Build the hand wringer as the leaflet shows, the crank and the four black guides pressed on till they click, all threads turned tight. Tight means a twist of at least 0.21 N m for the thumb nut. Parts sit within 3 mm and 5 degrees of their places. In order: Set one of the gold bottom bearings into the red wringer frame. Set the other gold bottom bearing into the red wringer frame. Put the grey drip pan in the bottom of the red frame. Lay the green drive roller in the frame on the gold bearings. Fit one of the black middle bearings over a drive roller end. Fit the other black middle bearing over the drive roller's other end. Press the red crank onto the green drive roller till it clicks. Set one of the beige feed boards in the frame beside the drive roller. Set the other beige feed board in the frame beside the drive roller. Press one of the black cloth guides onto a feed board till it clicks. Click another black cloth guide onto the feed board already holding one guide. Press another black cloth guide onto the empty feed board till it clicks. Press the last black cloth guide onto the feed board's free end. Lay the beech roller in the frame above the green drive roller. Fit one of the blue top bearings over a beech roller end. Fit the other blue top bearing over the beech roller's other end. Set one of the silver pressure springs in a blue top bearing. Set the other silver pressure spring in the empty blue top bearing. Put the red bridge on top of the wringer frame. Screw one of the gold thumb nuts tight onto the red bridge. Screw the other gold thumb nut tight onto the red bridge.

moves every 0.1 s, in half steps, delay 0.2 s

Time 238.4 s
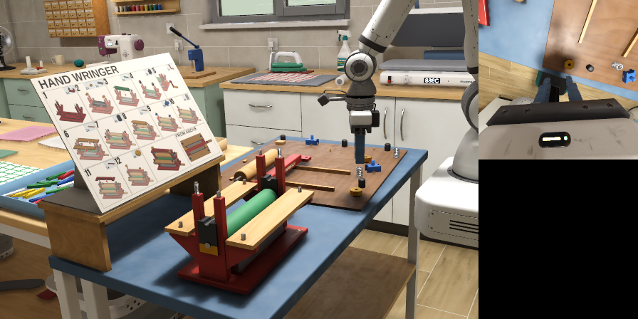C517 R567603562500600499520501598031e619468545

R516564561502506499500
R505556530
R498534508
hold
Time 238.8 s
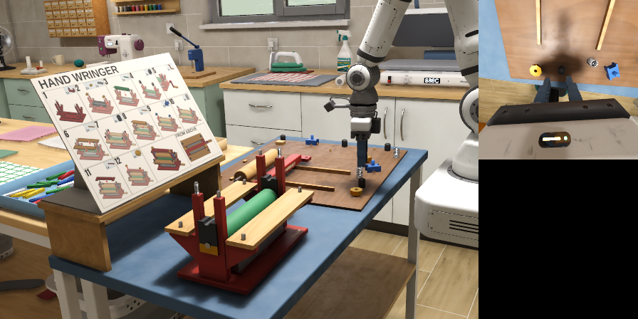C517 R574614581500600499534501594031e609472558

hold
R500500500
R500504500
R500518500
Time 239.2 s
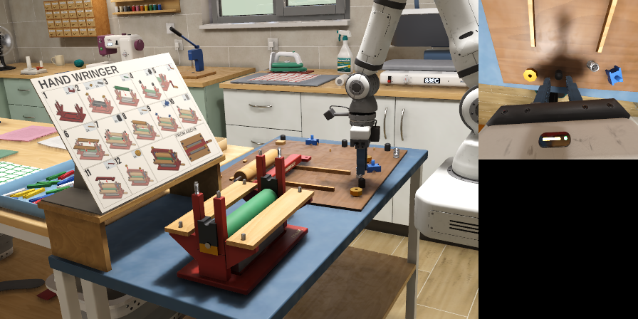C517 R573618582500600500534500594031e604474561

R500534500500498500500
R498540501
R498536501
R500520500
